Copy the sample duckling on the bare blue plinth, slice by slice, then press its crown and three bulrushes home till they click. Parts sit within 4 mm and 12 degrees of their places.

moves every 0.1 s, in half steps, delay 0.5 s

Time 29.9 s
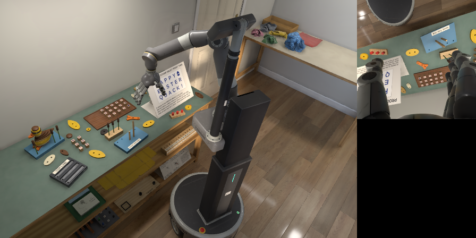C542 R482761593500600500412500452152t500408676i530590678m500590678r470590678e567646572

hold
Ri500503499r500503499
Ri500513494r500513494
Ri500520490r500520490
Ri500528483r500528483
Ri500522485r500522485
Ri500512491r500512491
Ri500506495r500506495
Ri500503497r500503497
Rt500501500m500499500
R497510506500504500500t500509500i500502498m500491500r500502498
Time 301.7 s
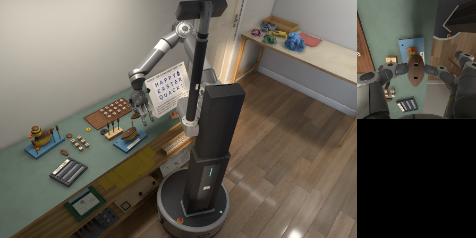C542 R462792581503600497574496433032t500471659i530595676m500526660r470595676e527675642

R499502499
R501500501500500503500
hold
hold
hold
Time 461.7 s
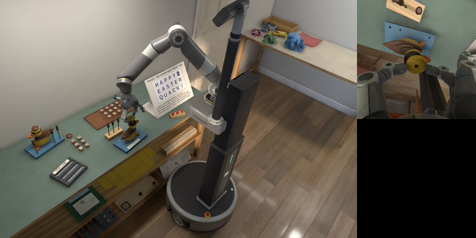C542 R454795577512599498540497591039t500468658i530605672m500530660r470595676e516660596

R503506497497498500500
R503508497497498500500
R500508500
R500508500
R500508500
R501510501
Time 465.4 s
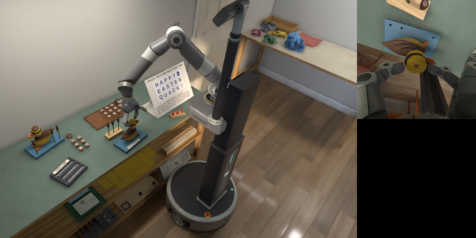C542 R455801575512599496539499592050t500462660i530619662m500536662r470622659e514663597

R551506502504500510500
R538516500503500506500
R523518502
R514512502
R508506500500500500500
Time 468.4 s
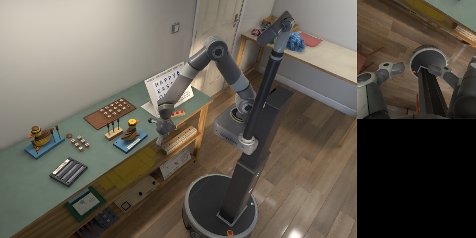C542 R507801533500600500533500594050t500462660i530623658m500536662r470625657e562652555

B500500577
B500500579
B500500578
B500500577
B500500574
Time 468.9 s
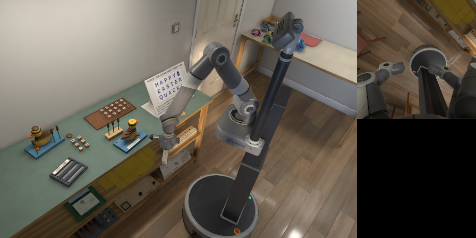C542 R514801504500600500510500599050t500462660i530623658m500536662r470625657e562652539

B500500570
B500500564
B500500557
R499498501 B500500548
B500500539
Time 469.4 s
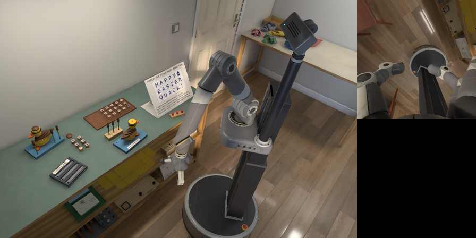C542 R531801471500600501480499598050t500462660i530623658m500536662r470625657e567652518

R499500501 B500500530
R499500501 B500500520
B500500509
R497500503 B505500502
B515500499
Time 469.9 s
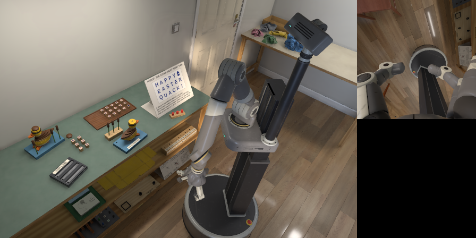C542 R550801451500600501459499591050t500462660i530623658m500536662r470625657e575652504

B526500499
B537500499
B547500499
B555500499
B560500499
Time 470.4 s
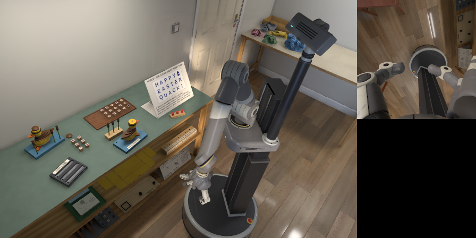C542 R554801447499600500455499589050t500462660i530623658m500536662r470625657e577652500

B563500500
B564500500
B563500500
B559500499
B553500499
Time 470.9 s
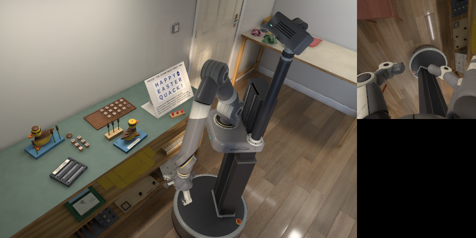C542 R529801444500600500455499589050t500462660i530623658m500536662r470625657e556652498

B544500500
B534500500
B523500500
B512500500
B503500493
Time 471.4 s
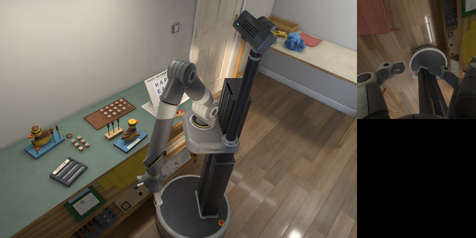C542 R495801441500600500455500589050t500462660i530623658m500536662r470625657e521652494

B499500478
B499500460
B500500447
R497500503 B500500442
B500500445
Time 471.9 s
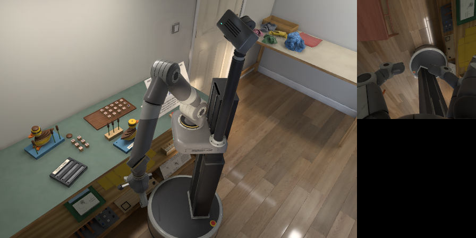C542 R481801439500600500455500589050t500462660i530623658m500536662r470625657e505652492

B500500454
B500500469
hold
R503500497
hold
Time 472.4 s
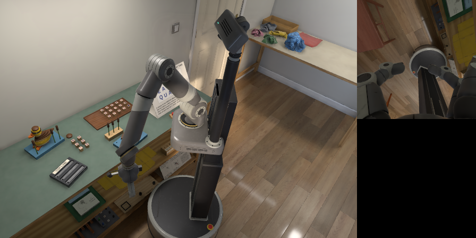C542 R465801454500600501471499596050t500462660i530623658m500536662r470625657e499652501

hold
hold
R485504516t500504498m500496498
R468508531500502503500i500500499m500494498r500498502
R452510548500502506500t500503498i500502498m500497498r500501500
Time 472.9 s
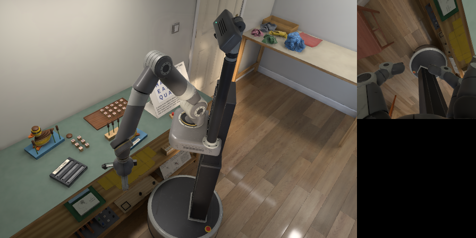C542 R460801461500600500479500598050t500462660i530623658m500536662r470625657e495652507

R442512558499502507500t500504498i500501499m500494497r500498502
R434514564499502507500t500509496i500499501m500487494r500495504
R430516568499504507500t500500501i500503497m500499500r500500499
R427516571499504507500t500498501i500505496m500505502r500504496
R428516570500502508500r500508493
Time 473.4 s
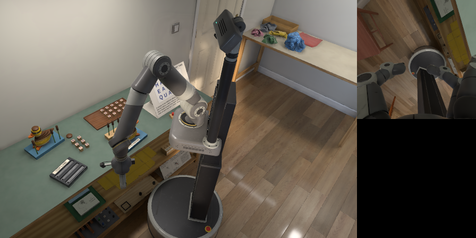C542 R455803465499600501479499598044t500465659i530621660m500532661r470624658e494653508

R428516570499502510500r500505496
R428516570499504510500i500501499r500505496
R427518571500504508500r500501499e466520536
R425516570500504508500
R428516570500504508500r500501499
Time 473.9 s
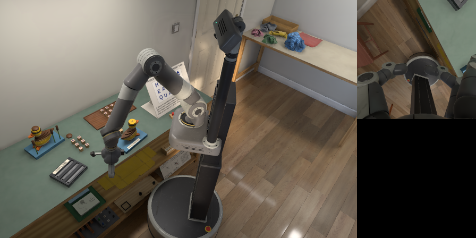C542 R436807484492600500481499598038t500468658i530623659m500529659r470620661e487655515

R430516568500502508500
R428516570500502508500
R427516571499504510500
R427516571
R428516570499504507500
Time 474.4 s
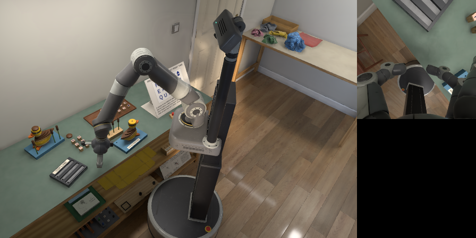C542 R416812503485599500485498599042t500466658i530625657m500531660r470623658e478661524

R428518570500504506500
R428516570
R427516568500502503500e472546553
R427516571500504503500e472552553
R428516570
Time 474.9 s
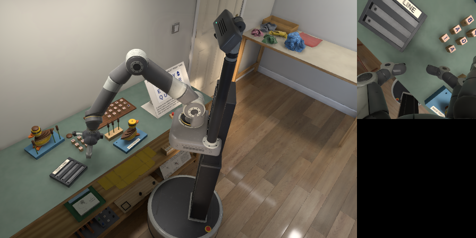C542 R396816522479598500487498599042t500466658i530625657m500531660r470623658e469669535

R427516568500504503500
R427516568
R428516570500504500500
R434516564
R441516557
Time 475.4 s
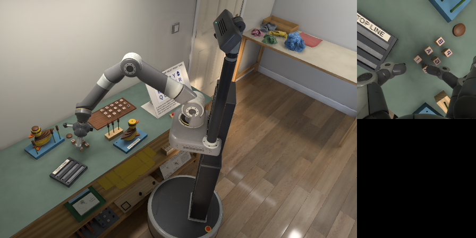C542 R375821542477597501490497599042t500466658i530625657m500531660r470623658e461681549

R452516545500502503500
R463514536
R474510525
R483506515501502501500
R492502506
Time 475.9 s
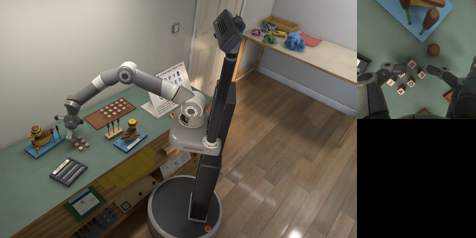C542 R356825560477597501493497600042t500466658i530625657m500531660r470623658e454700559

hold
hold
hold
R500518517
R504536531499502501500
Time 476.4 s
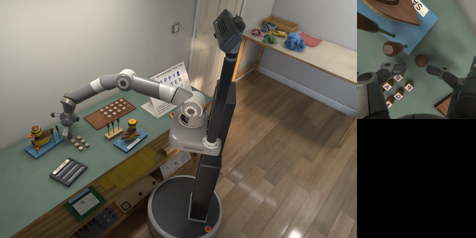C542 R348828568477597501494497600042t500466658i530625657m500531660r470623658e451713561

R505542524
R500532508
R500526500
R500524500
R500520500
R500514500
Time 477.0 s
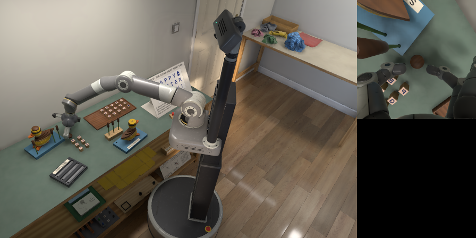C542 R349834572476597501495498600042t500466658i530625657m500531660r470623658e451717563

hold
hold
hold
hold
Rt500505500m500496500r500501499
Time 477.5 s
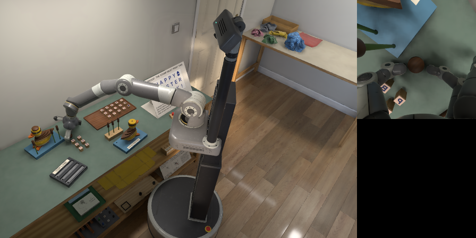C542 R348840572476597501495498600042t500466658i530625657m500531660r470623658e450723563

Rt500506500m500495500
hold
Rt500504500m500495500r500502498
Rt500503500m500495500
Rt500498500m500499500
Rt500500499i500498502m500497499r500501499
Rt500501498i500493506m500496497r500497503
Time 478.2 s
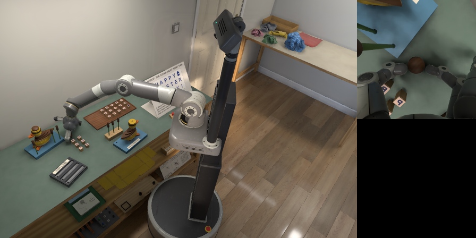C542 R348841572476597501495498600037t500469658i530625657m500529660r470623659e450724563

Rt500503499m500495498r500494505
Ri500492506r500493506
Ri500492506r500493505
Ri500492506r500494505
R501502499500500500500i500492505
Ri500493505r500497502
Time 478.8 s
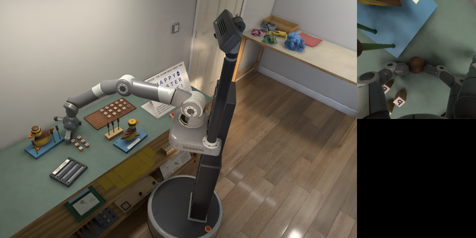C542 R349841572476597501495498600032t500470658i530623659m500525660r470621660e450724563

Rt500504498i500495503m500494498
R503496500t500506497i500495503m500490496r500496503
R506486500t500507497m500489496r500493505
R508474500i500496502
R513462501i500495502
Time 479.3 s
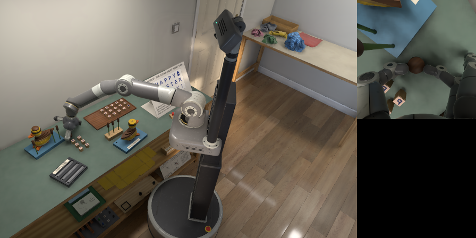C542 R349840572476597502495497600032t500471658i530610668m500525660r470615666e450723563

R527450504500502500500i500495502r500498501e514432514
R544440503i500495502r500498501e523412519
R562436501i500496502r500497501
R578438502499502499500r500496502
R585440504m500489495r500495503
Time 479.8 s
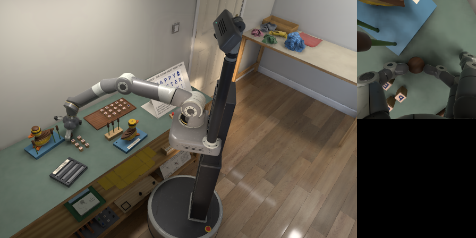C542 R350838572476597502495497600032t500471658i530603673m500525660r470609669e451719563

R585442504499502499500i500499501r500494503
R588442503
R588444503500502497500
R588444503500502497500i500499500r500497501
R586446502
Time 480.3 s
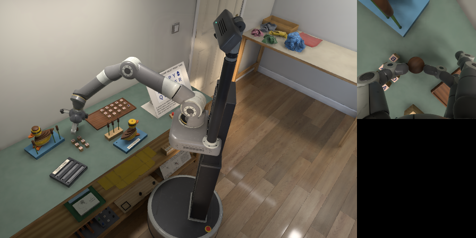C542 R364822573475597502497497600031t500471658i530596676m500525660r470605672e458694567

R589450502499502499500r500497501
R593456503e571438504
R598464505500502497500e569446502
R599474503498502496500
R599478503
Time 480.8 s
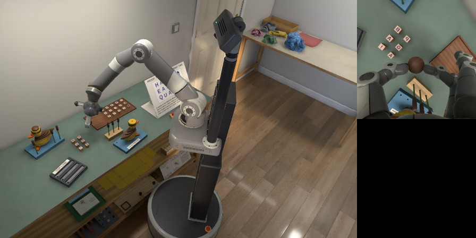C542 R388806574475597503499497600031t500471658i530595677m500525660r470598675e474669567

R602480503499502499500
R603482504499504499500
R602486503
R592492502500502497500
R582496504
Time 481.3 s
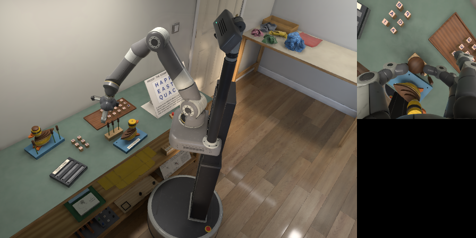C542 R414795574475597503500497600031t500471658i530594676m500525660r470595676e493652566

R568502501
R555504503499502499500
R537504502
R524504501
R511504500
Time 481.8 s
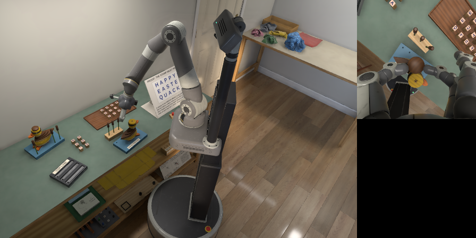C542 R441791575475597503503497600031t500471658i530594676m500525660r470595676e512641563

hold
hold
hold
R499514499
R496528499501500499500
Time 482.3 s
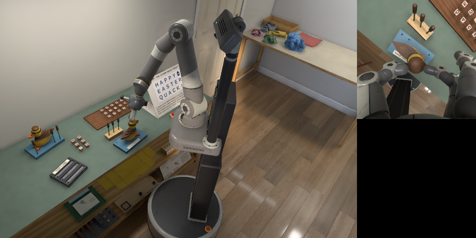C542 R455792575476597503504498600031t500471658i530594676m500525660r470595676e519639561

R496522499
R497506500501500501500
hold
hold
R500498500
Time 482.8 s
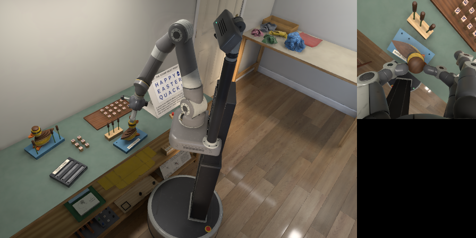C542 R455793575476597503504498600031t500471658i530594676m500525660r470595676e518639562

R499498499500498500500
R500502500
R500508500
R501510501
R503508500
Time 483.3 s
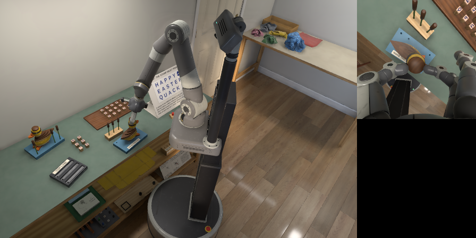C542 R455796575476597504504497600031t500471658i530594676m500525660r470595676e514640562

R503506500
R500506500
hold
R500502500
hold
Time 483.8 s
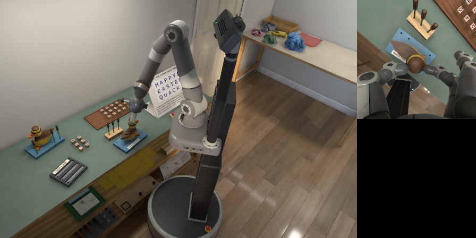C542 R455797575476597503503497600031t500471658i530594676m500525660r470595676e513641563

hold
R500504500
R500508500
R500508500
R500510500
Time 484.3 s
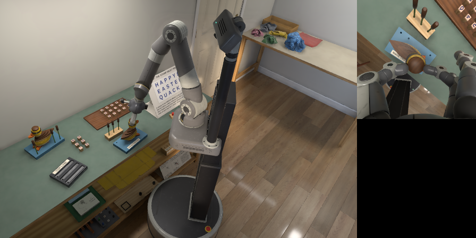C542 R455798575476597504503497600031t500471658i530594676m500525660r470595676e512641563

R500512500
R500510500
R500510500
hold
hold
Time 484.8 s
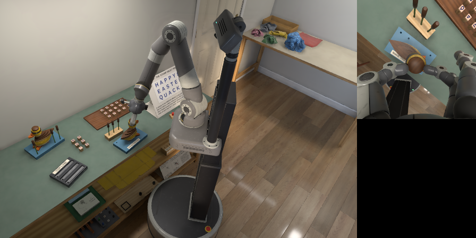C542 R455799575476597504503497600032t500471658i530594676m500525660r470595676e511642564

R500504500
R500498500
R500496500
R499496499
R499496499
hold
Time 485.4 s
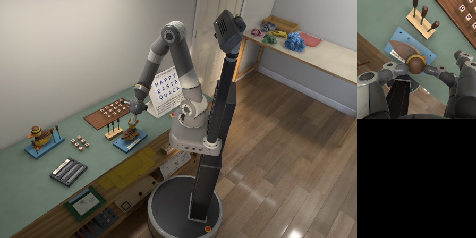C542 R455800575476597504503497600032t500471657i530594676m500526659r470595676e510642564

hold
R500498500t500504499m500494498
R500500500t500499500m500499500
Rt500498500m500502500
Rt500497500m500503500
Rt500495500m500505500
Ri500513494m500505500r500512494
R500500500i500517491r500520489
Rt500499500i500517490r500520488
Ri500514490r500516489
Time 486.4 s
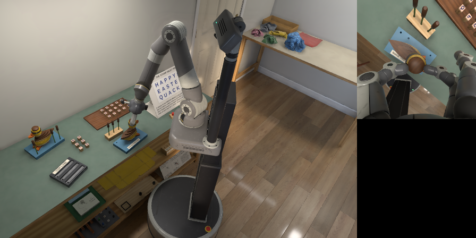C542 R455799575476597504503497600033t500470658i530594676m500526660r470595676e511642564

Ri500514490r500511491
Ri500511491r500508494
Rt500494507m500507506
Rt500478517m500525517
Rt500457519i500502499m500545518r500501499
